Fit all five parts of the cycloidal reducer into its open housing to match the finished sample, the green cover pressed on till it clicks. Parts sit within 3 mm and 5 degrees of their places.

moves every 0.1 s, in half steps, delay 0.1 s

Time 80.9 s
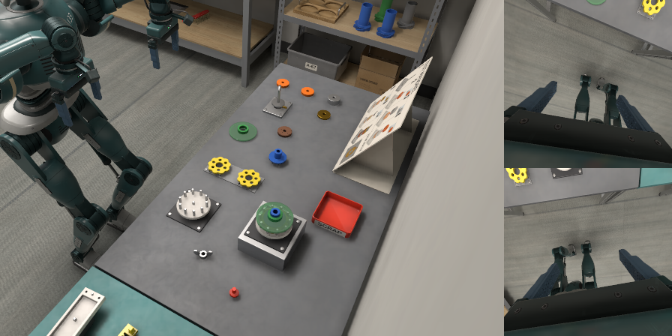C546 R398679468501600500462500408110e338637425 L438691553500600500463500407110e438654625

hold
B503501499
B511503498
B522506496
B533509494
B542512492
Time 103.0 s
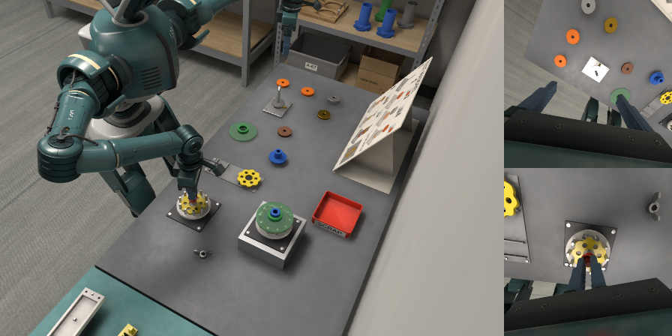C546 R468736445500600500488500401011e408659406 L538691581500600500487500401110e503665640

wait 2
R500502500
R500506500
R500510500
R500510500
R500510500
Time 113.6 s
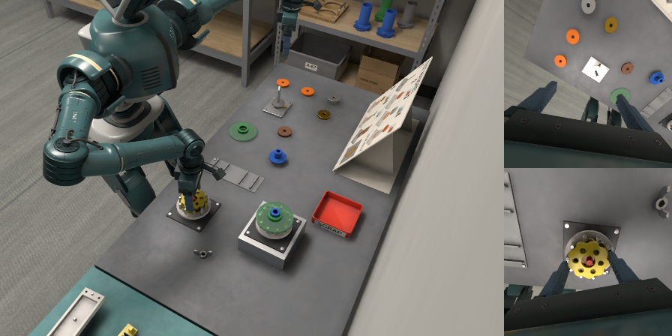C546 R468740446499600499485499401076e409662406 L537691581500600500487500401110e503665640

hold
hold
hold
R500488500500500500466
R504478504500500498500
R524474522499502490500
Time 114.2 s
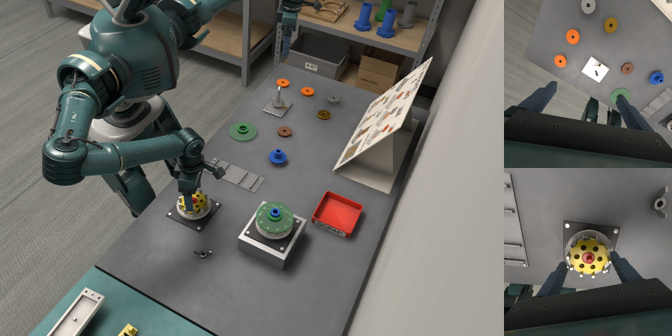C546 R468739446499600499485499401079e409661406 L538691581500600500487500401110e503665640

R548478542497504484500
R568484558496504482500
R577492569496502482500
R579496571496502482500e589490534
R579498571498502482500e588490542
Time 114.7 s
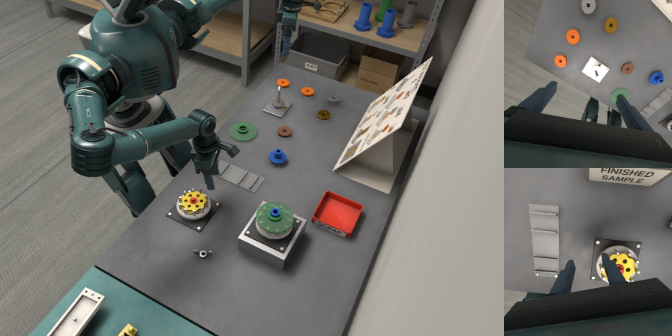C546 R485734461514599496482499402049e423659410 L538691581500600501487500401110e503665640

R579500571498502482500
R579502573496504482500
R579502573496504482500
R579500571496502482500
R581502571496502482500
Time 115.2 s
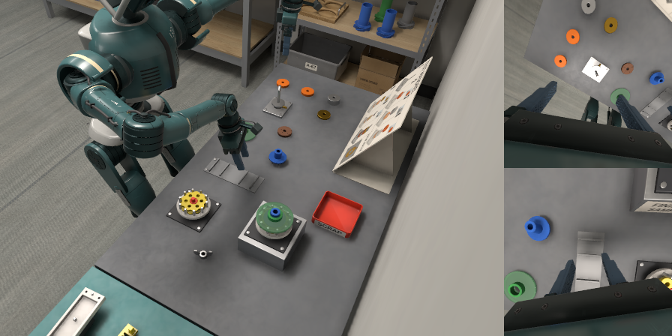C546 R504734479528596493480499402049e447658424 L538691581500600501487500401110e503665640

R579502571498502482500
R572502566498502482500
R563502556496504482500
R550502542497502484500
R537502527497502486500
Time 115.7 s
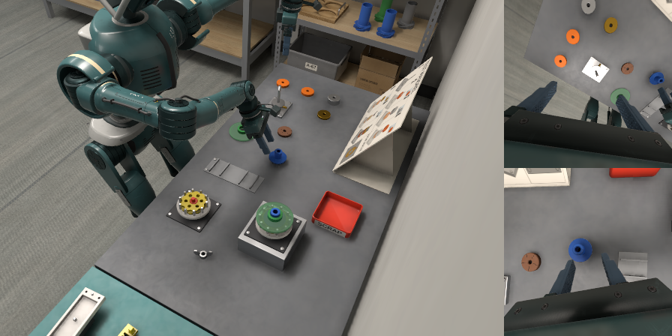C546 R526734500544589490477500403049e463662442 L538691581500600501487500401110e503665640

R519500512
hold
hold
hold
hold
R504518498
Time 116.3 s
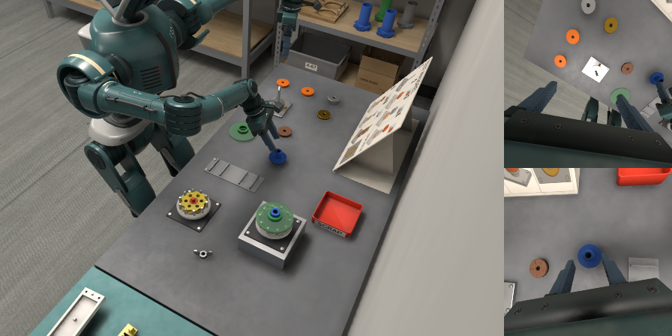C546 R529734502548587488476500403049e466663447 L537691581500600500487500401110e503665640

R506536497
R510538499
R514530497
R514524497
R512520497
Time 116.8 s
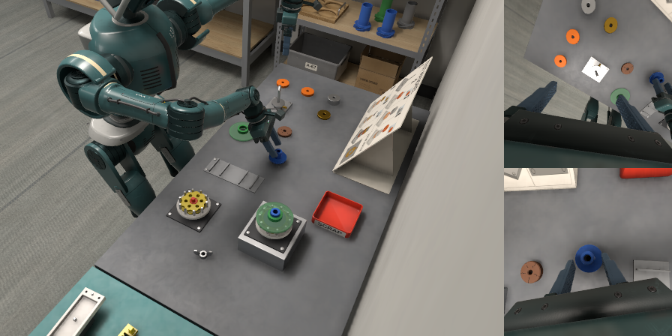C546 R531742502548587488476500403049e467668448 L537691581500600500487500401110e503665640

R508518497
R506512497
R504506500
hold
hold
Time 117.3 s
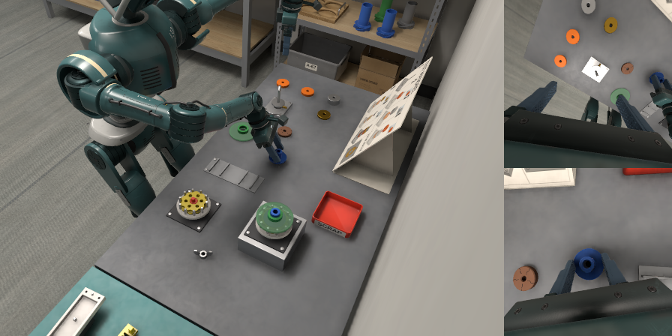C546 R534746501548587488476500403049e468670449 L537691581500600500487500401110e503665640

hold
R500500500500500500460
R500500500500500500460
R500500500500500500460
R500500500500500500460
hold
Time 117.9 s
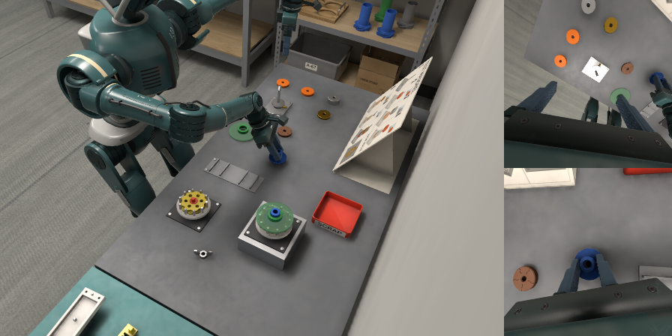C546 R534746501548587488476500403026e468670449 L537691581500600500487500401110e503665640

hold
hold
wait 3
R500488500
R496474498
R483462486500496500500e488466479
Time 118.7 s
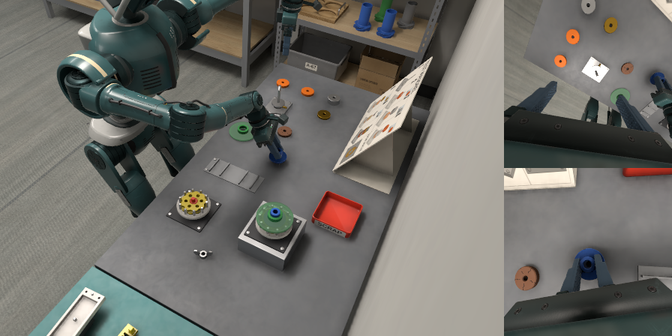C546 R534744501548587488476500403025e468670449 L538691581500600500487500401110e503665640

R465456471500492500500
R448458455500490500500
R435466444500490500500
R430474438500490500500
R428478438500490500500
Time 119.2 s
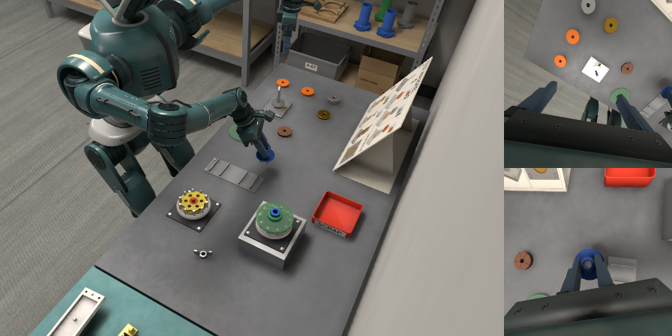C546 R521734490550586492484500401025e459660436 L537691581500600500487500401110e503665640

R426482437500490502500
R426486437500490502500
R426488437500490500500
R426488435498490500500
R424490437500490502500e393492454
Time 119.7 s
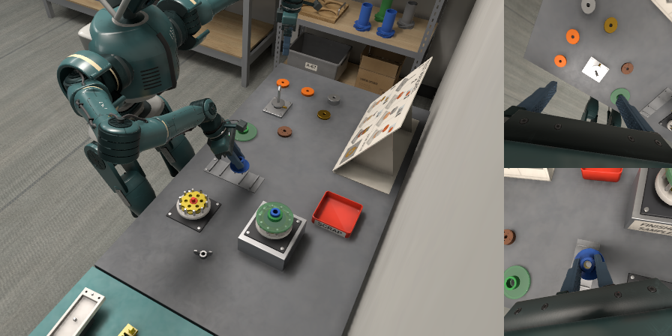C546 R500729472551586497494500400025e436656416 L538691581500600500487500401110e503665640

R426494439500492502500e386498458
R426496437500492500500e374510465
R426498437500490500500
R432500442500490500500
R437504448500490500500e376548501
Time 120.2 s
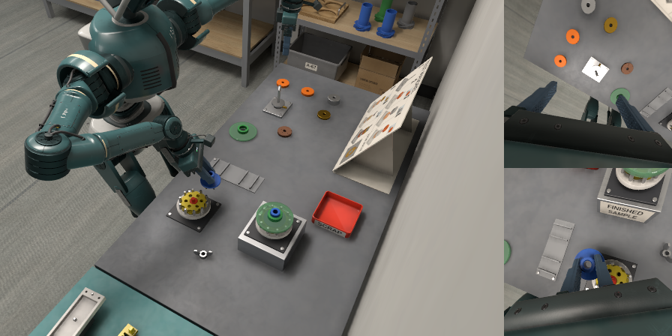C546 R480727454551586502503500400025e402657405 L537691581500600500487500401110e503665640

R450510458500490502500e396546506
R461516467500492502500
R480520482498496500500
R493524495498498500500
R500516500
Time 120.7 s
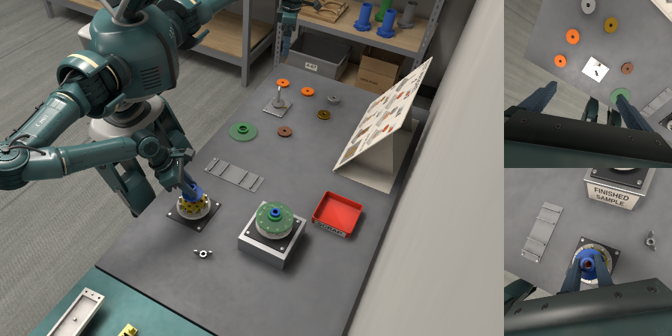C546 R469731446550586505510500401025e377667407 L537691581500600500487500401110e503665640

hold
R500500500
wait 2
R500504498
R500508498
R500510498
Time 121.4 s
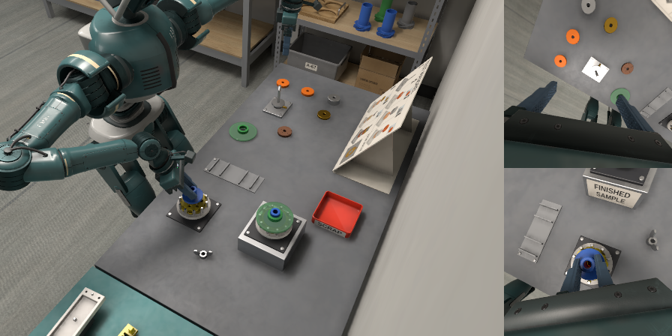C546 R469733445550587505510500401025e378668406 L537691581500600500487500401110e503665640

R500510500
R500510500
R500510500
R500510500
R500510500
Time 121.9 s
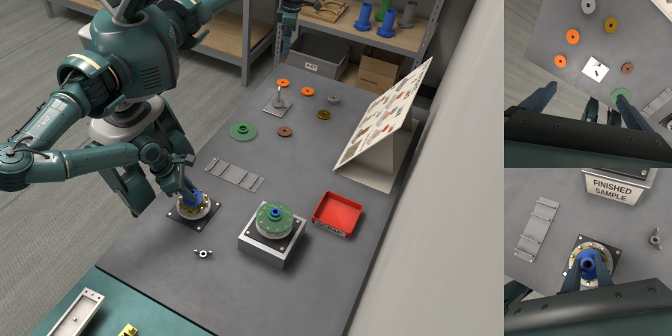C546 R469736445550587505510500401025e379668406 L537691581500600500487500401110e503665640

R500510500e500514498
R500508500
R500508498
R500506500
R500508500
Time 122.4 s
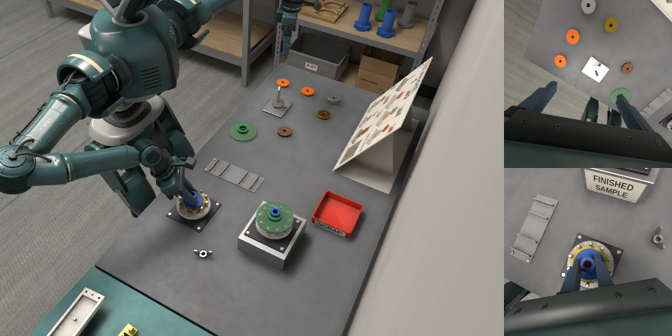C546 R469738445550587505510500401025e379670406 L537691581500600500487500401110e503665640

hold
R500500500
hold
hold
hold
hold
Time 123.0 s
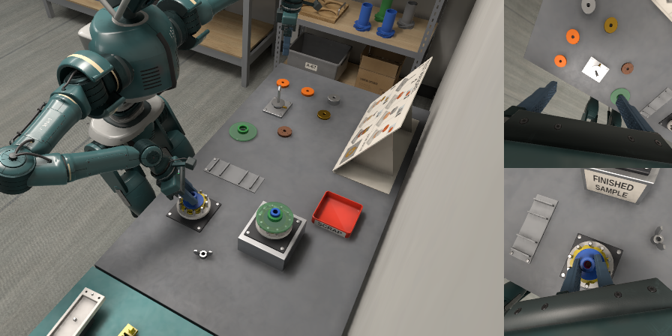C546 R469738445550587505510500401025e379670406 L537691581500600500487500401110e503665640

hold
R500500500500500500514
hold
hold
hold
hold
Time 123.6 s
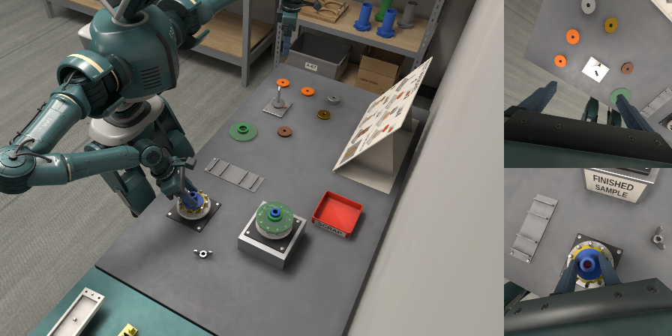C546 R469738445550587505510500401039e379670406 L537691581500600500487500401110e503665640

hold
R500478500500500500523
R502456504
R516454521500500504500
R534464539499500508500
R551480558499500510500
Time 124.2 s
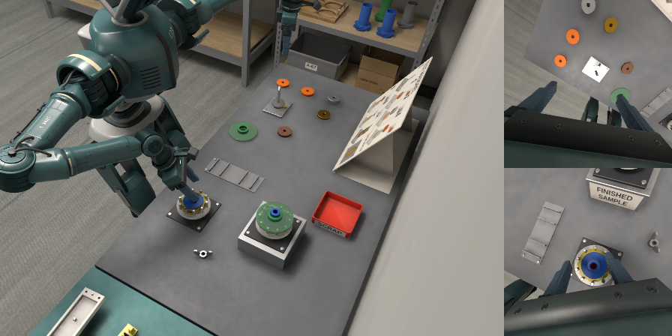C546 R472730448548588505510500401062e381668406 L537691581500600500487500401110e503665640

R559492573499500510500e643462499
R557500579499500508500e644468515
R556504581499500508500e639476529
R552506586499500508500
R548508588499500506500
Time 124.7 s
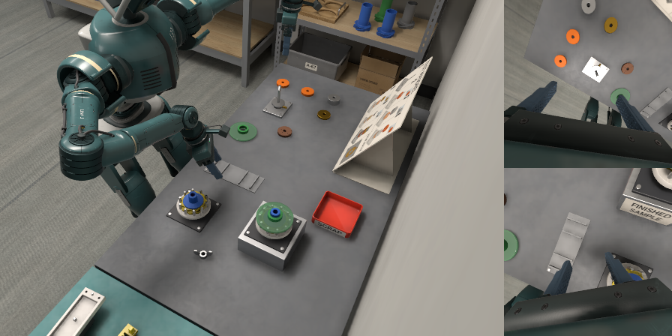C546 R487729469540592504510500401062e418660408 L537691581500600501487500401110e503665640

R545510592501498506500
R541510593501498508500
R535512593499500508500
R531514596499500506500
R525514596501500506500
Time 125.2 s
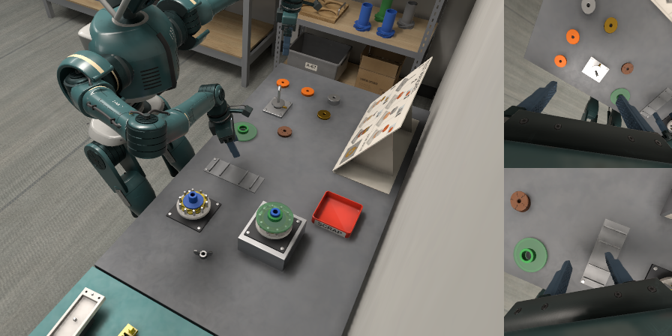C546 R499732496533594503510499401062e449660425 L538691581500600501487500401110e503665640

R521514596501500508500e566508580
R517514597501500508500e558508585
R513514597499498508500
R506514592499498508500
R504512582501500506500
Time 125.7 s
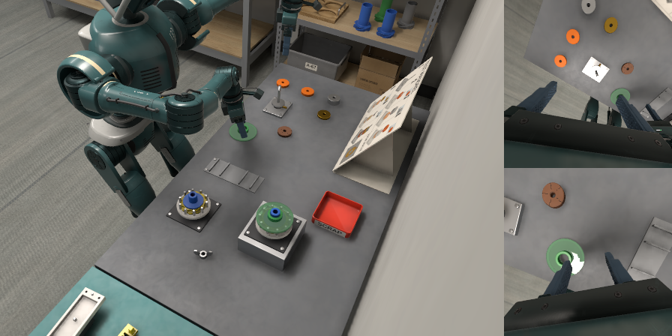C546 R503736523525597502511499401062e467663449 L538691581500600501487500401110e503665640

R502510562501500506500
R500508542501500506500
R498504522
hold
hold
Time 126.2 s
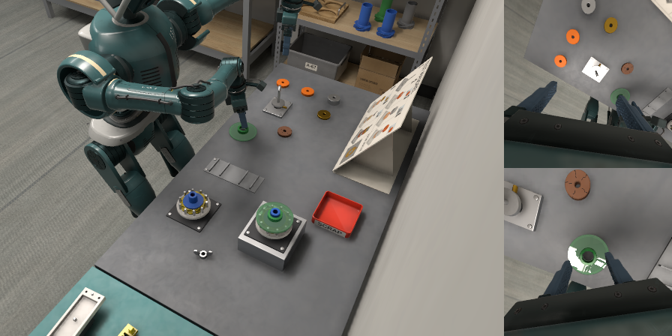C546 R503738535520598502510500401062e472666463 L538691581500600500487500401110e503665640

hold
R500516500500492500500
R498532502500488500500
R498534502500488500500
R498530502500492500500
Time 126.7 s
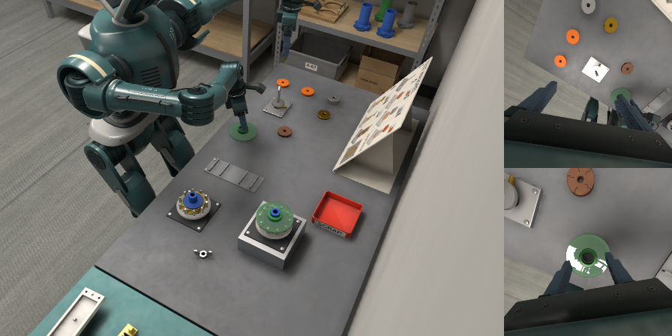C546 R503743536520598504516500401062e472668463 L537691581500600500487500401110e503665640

R498526500500496500500
R500522500
R500516500
R500512500
R500506500
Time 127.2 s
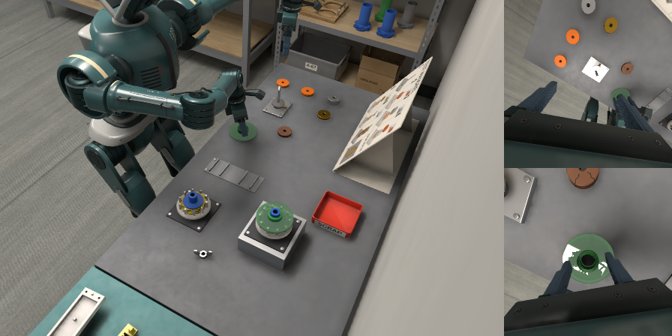C546 R503748536520598504519500402062e473672464 L538691581500600500487500401110e503665640

R500502500
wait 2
R500500500500500500460
R500500500500500500460
R500500500500500500460
R500500500500500500460
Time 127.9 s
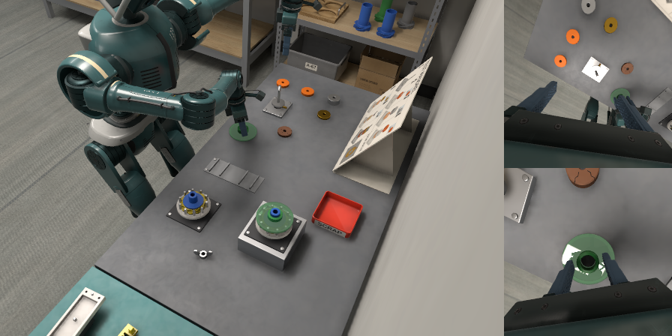C546 R503749536520598504519500402052e473672464 L537691581500600500487500401110e503665640

R500500500500500500460
R500500500500500500490
R500500500500500500490
R500500500500500500490
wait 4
R500488500
R498474496
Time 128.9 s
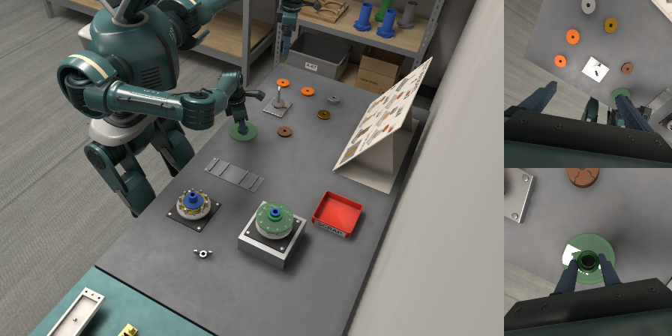C546 R503749536520598504519500402039e473672464 L537691581500600500487500401110e503665640

R492462479500504500500
R484456457500506500500
R476456436500506500500
R469460421498508500500
R466468413498508500500
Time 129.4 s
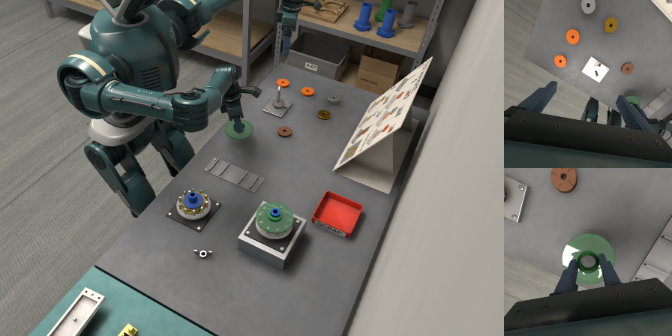C546 R499739527521598504516500401039e469665454 L538691581500600500487500401110e503665640

R466472411500508500500
R466476409500508502500
R464478409500508502500
R464480409500508500500
R463480407498506500500
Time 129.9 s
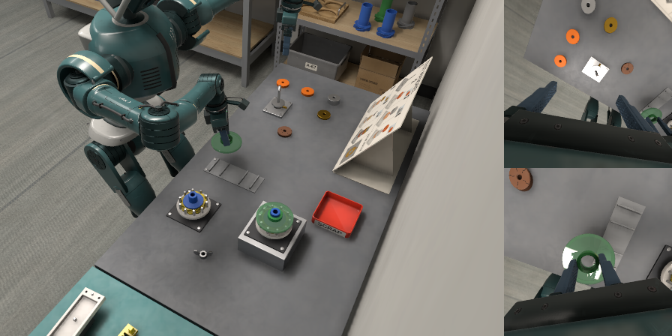C546 R489731500521598502507501400039e455659431 L538691581500600500487500401110e503665640

R463482407498506502500
R465484407500508502500e406490436
R466486409500508500500e403492447
R464488411498508500500
R464490411498508502500
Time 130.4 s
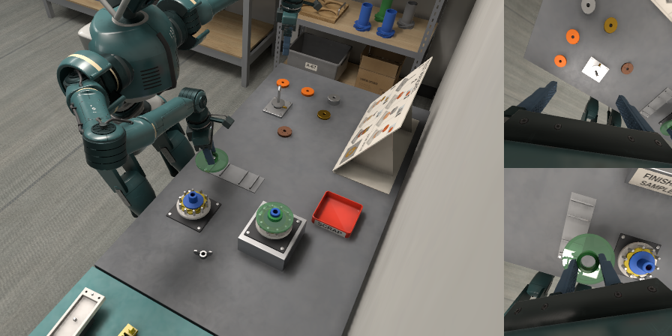C546 R479726474521598501501500400039e430657413 L537691581500600500487500401110e503665640

R466490409500508500500
R468494415500506500500
R471498422500506500500
R476504436498508500500
R482512453498508500500
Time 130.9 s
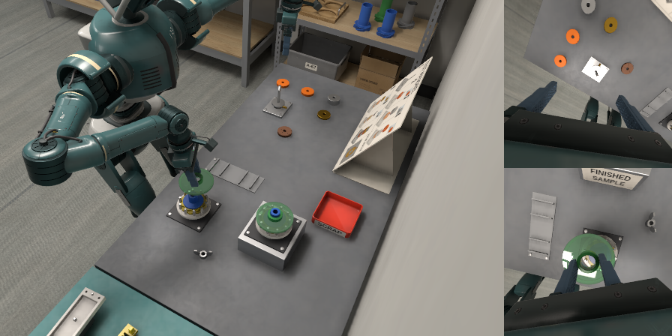C546 R470724450521598499494501400039e401661405 L537691581500600500487500401110e503665640

R492518475e476504498
R497522490
R500514498
hold
R500500502
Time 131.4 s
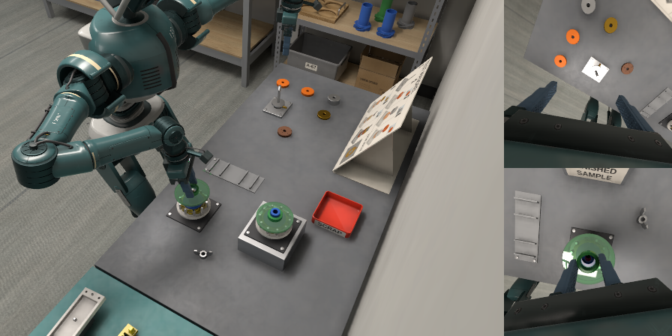C546 R468729445521598498491500400039e395663404 L537691581500600500487500401110e503665640

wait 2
R502502502
R502504502
R502508502
R500510500
R500510500
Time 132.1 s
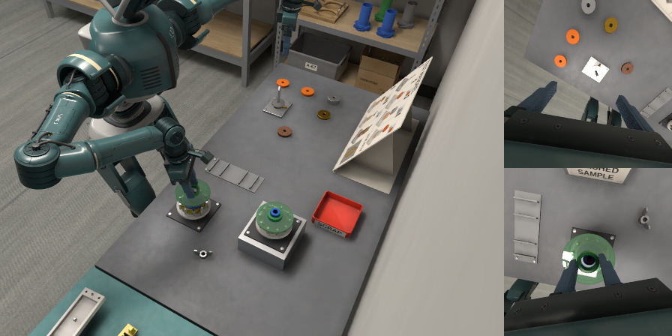C546 R469730446521598498491500400039e396663404 L537691581500600500487500401110e503665640

R500510500
R500512500
R500512500
R500510500
R500510500
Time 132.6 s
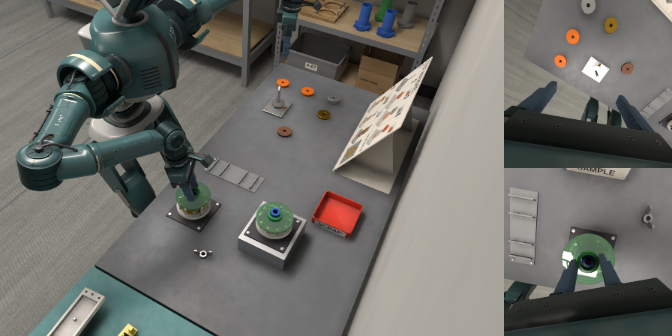C546 R469733445521598498491500400039e396664404 L537691581500600500487500401110e503665640

R500510500
R500510500
R500512500
R500512500
R500510500
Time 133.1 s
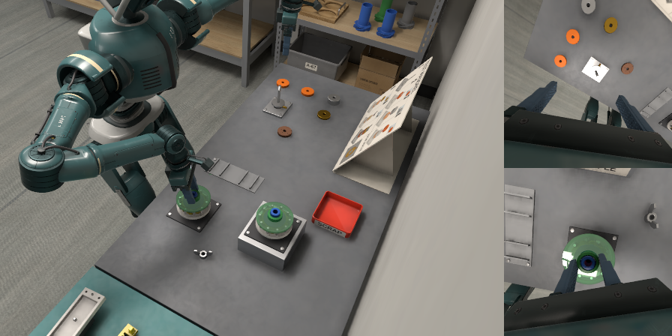C546 R469736445521598498491500400039e397666404 L537691581500600500487500401110e503665640

R498510500
R500510502
R500514500
R500520500
R500524500
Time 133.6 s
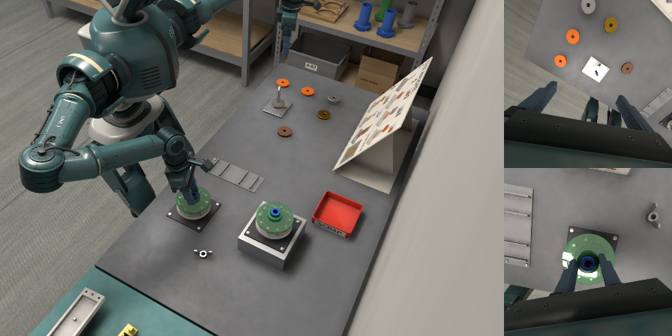C546 R468737445522598498491500400039e397666404 L537691581500600500487500401110e503665640

R500528500
R500532502
R502500498500500500500
R500498500500500502500
hold
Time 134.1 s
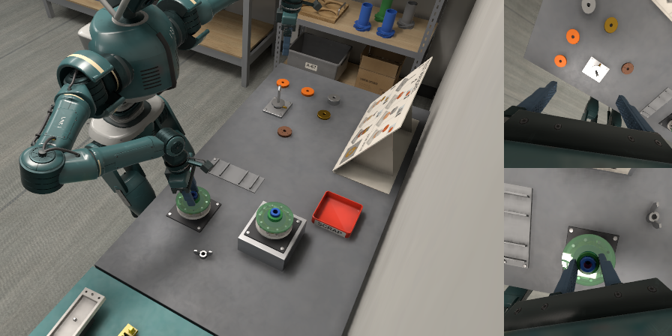C546 R469738445522598497491499400039e397667404 L538691581500600501487500401110e503665640

hold
hold
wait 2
R500498502502500502500
R500496502
R500494502
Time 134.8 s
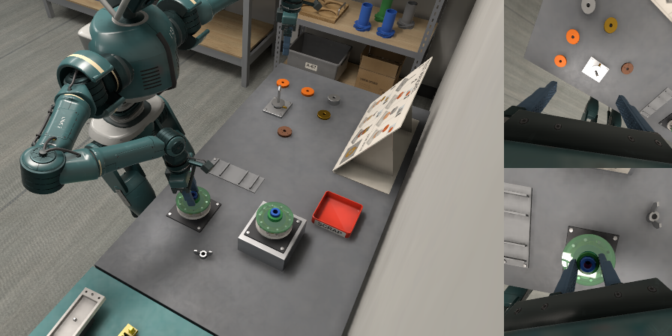C546 R469738445521598497491499400039e397667404 L537691581500600500487500401110e503665640

R500492502
R500500500500500500500
hold
hold
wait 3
R500500502500500500522
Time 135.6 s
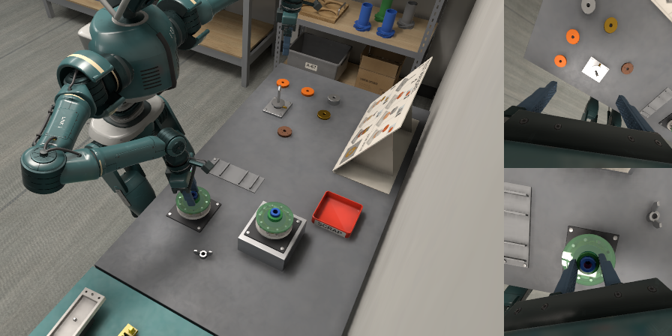C546 R469738445521598498491499400039e397667404 L537691581500600500487500401110e503665640

hold
hold
hold
hold
hold
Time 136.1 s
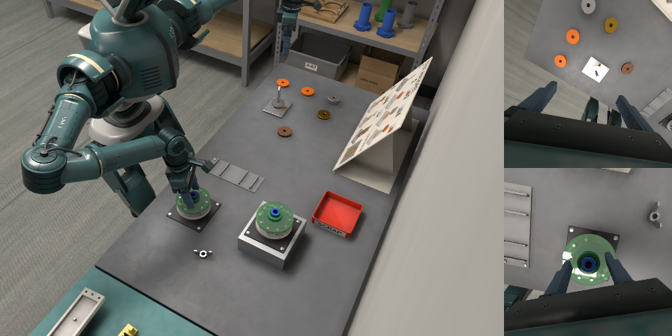C546 R469738446521598498491499400061e398667404 L537691581500600500487500401110e503665640

R500472500
R500442496
R495436488
R490442477
R487442463
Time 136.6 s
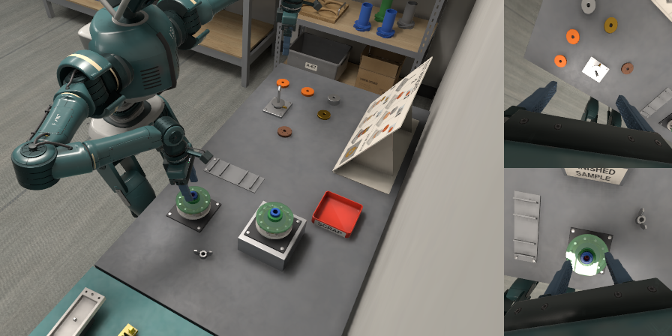C546 R468727444521598498491499400061e394664404 L537691581500600500487500401110e503665640

R483440451
R481446449
R484454453
R487464463500500500500
R492474475
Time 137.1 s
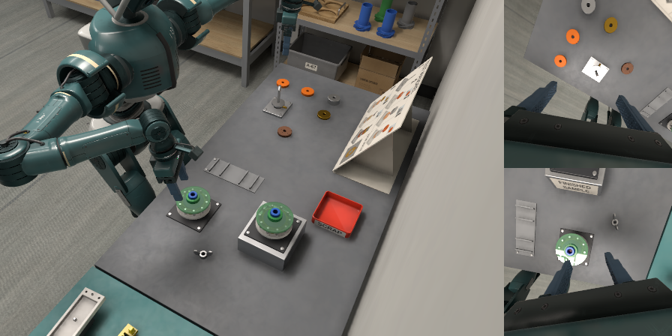C546 R463712431521598498491500400061e382664406 L537691581500600500487500401110e503665640

R495488486
hold
hold
hold
hold
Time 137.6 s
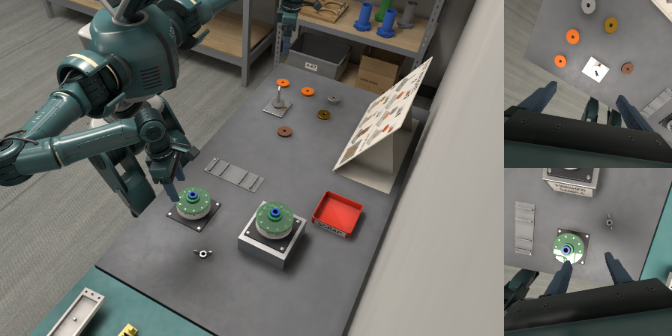C546 R462710429521598498491500400061e379664406 L537691581500600500487500401110e503665640

hold
hold
hold
hold
hold
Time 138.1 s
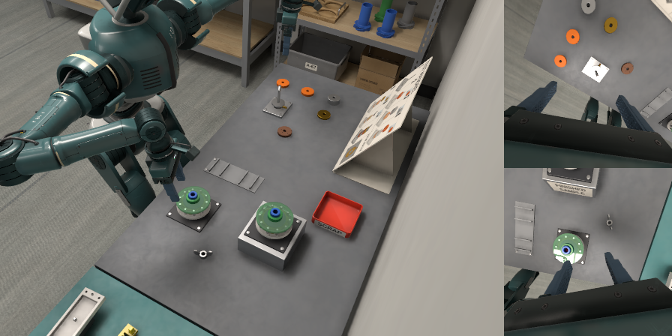C546 R462710429521598498491500400061e379664406 L537691581500600500487500401110e503665640

done
